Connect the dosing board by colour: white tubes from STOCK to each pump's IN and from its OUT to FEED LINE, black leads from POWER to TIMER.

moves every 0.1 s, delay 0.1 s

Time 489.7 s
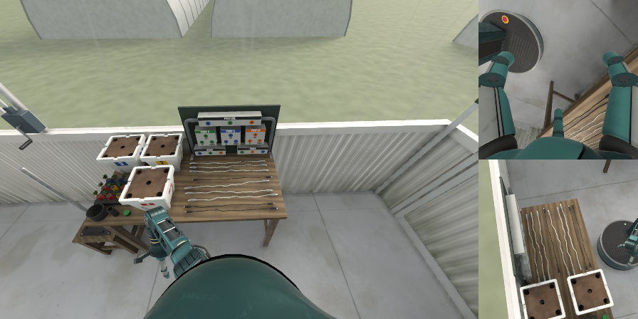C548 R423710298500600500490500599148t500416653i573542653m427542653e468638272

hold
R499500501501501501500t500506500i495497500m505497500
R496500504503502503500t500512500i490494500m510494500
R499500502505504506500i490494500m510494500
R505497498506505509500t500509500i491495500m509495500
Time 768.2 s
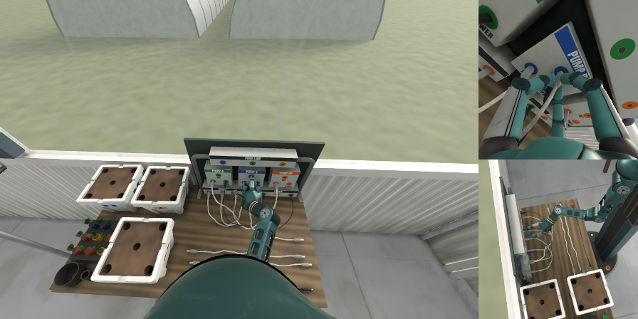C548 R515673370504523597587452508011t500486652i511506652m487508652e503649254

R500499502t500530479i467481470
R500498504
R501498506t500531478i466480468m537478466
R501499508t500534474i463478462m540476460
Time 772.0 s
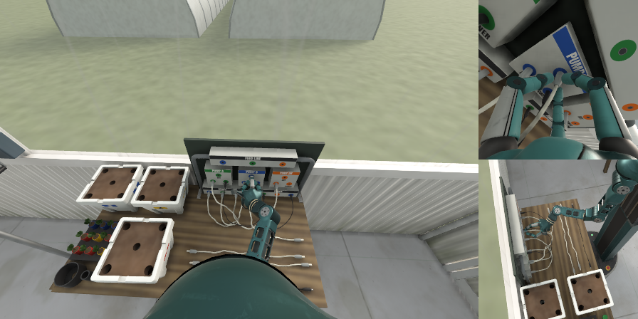C548 R515673371504523597587452508018t500482651i513508651m483510651e503648255

R499494491499500500500
R498488483496499500500i502501501
R494483477491496500500t500499500i502501501
R490481474488493500500
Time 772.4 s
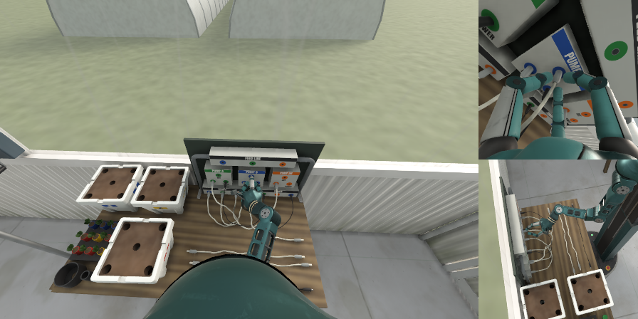C548 R514670367503526597587452510022t500480652i516509652m483510652e502649252

R484490473489489499500
R479501474492485498500
R476509475495483498500
R474515475497482499500
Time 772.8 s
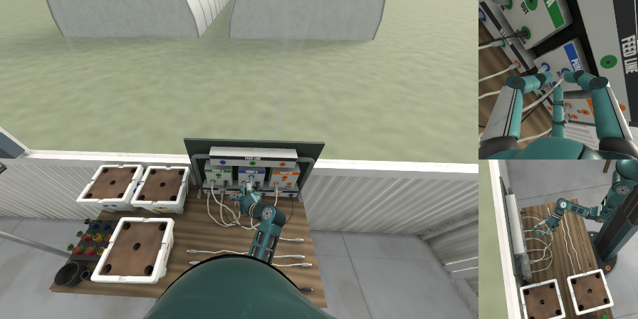C548 R507666355489540591583453531024t500480652i517510652m483510652e502649250

R473518475498482499500
R473520475498482499500
R473521476498482499500
R473522477498482499500
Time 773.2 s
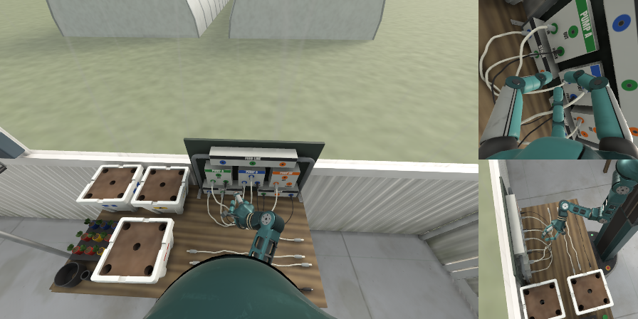C548 R495674344466544583571453553024t500480652i517510652m483510652e500649246

R474523477497482498500
R474523477497482498500
R474523477497482498500
R475523478497482498500
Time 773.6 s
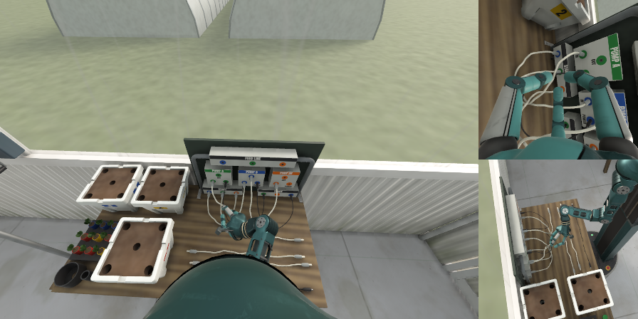C548 R483684333446548569552454572024t500480652i517510652m483510652e499649244

R476523478497482498500
R476523479497482498500
R477523479498482497500
R478523479498482497500
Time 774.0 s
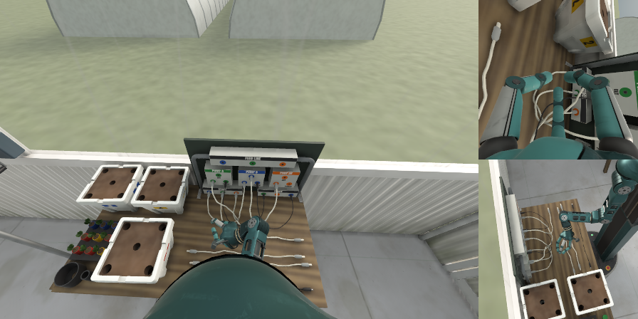C548 R471694322431552550529456585024t500480652i517510652m483510652e499649245

R478523480497482497500
R478525480497482497500
R478528480498482497500
R479530481499482497500
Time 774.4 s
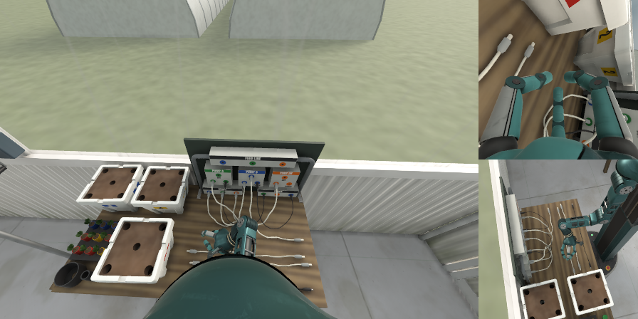C548 R461705313422557528502458591024t500480652i517510652m483510652e499649249

R483530485499485497500
R488529488499489498500
R493522493499494498500
R498513497
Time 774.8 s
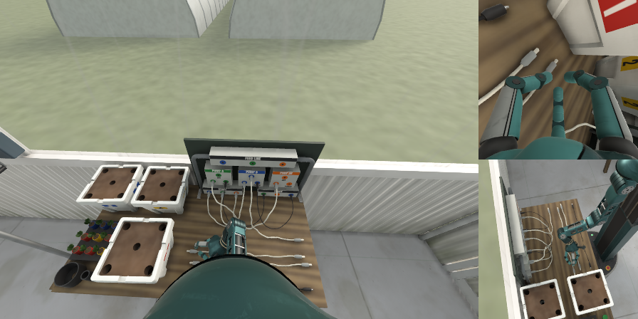C548 R453719305420559509480460589024t500480652i517510652m483510652e498648256

R500506500
R500502501500500500500
hold
hold
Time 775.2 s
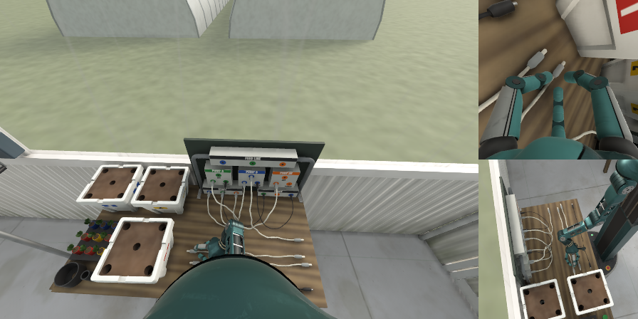C548 R453722304421560507478461589024t500480652i517510652m483510652e498648258

R500500500
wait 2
R493501501500502500500i499500500
R486503502500503500500
R483503502500503500500
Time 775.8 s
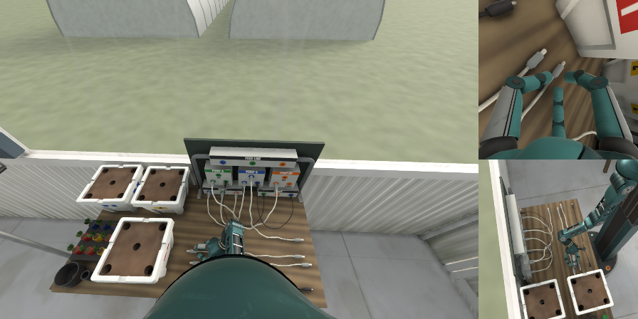C548 R451723304421560508479460589024t500480652i517510652m483510652e497648258

R484504502500503500500
R489508501500502500500
R495511501i501500500
R498510500
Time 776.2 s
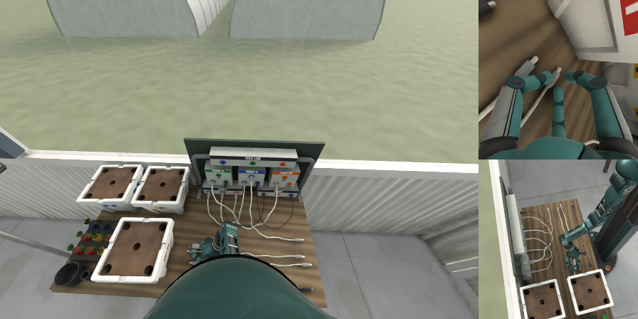C548 R445725305421561511483461590023t500480652i517510652m483510652e496648260

R500507500
hold
Rt500499501
R500503499
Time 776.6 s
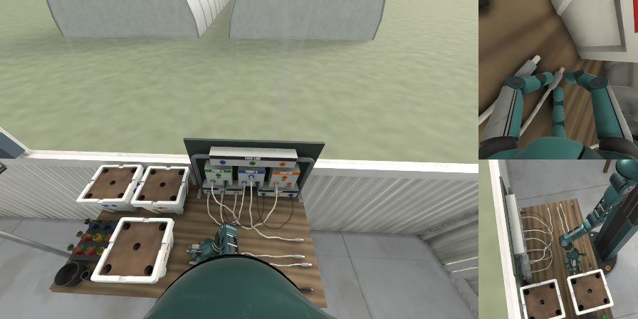C548 R444728306421560511483460590022t500481651i517510652m484509652e495647263

Rt500498502
Rm498501501
Rt500517497m517490494
Rt500524494m519489492
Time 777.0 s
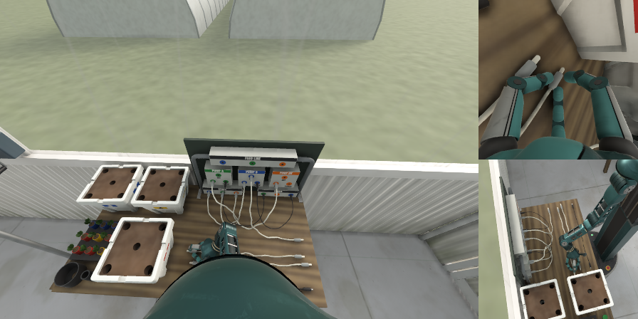C548 R444728306421560511483460590021t500482652i517510652m484509652e495647262

Rt500524493
Rt500528488
Rt500529485m517490490
hold
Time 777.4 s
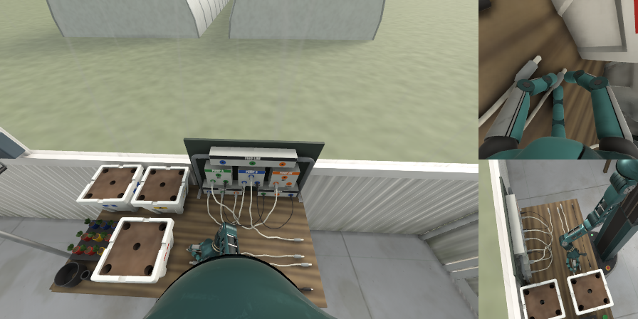C548 R444728305421560511483460590015t500489655i517510652m485508653e495647262

Rm519489489
hold
hold
hold
R501496502
